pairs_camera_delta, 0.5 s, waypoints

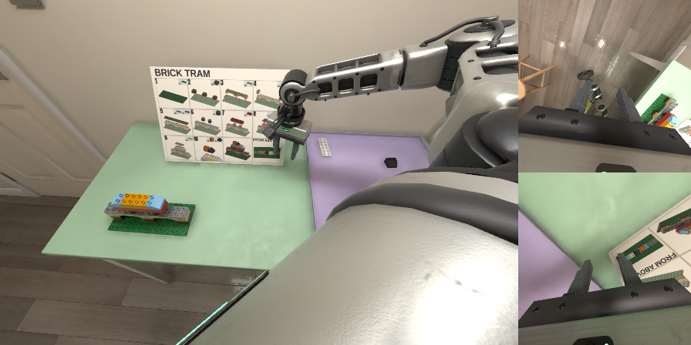R 80 -63 600, 0 61 80, -88 -37 28, 46. L -463 274 152, 0 60 80, -15 -79 60, 46. Base. Head -37 53. Camera 533, 0 -61 -80

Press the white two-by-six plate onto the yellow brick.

R: position x=+166 y=-63 z=+90 rotation rx=+0.2 ry=-16.9 rz=-22.8 | L: position x=+0 y=+0 z=+0 | base forward=+0 left=+0 turn_left=+0.0
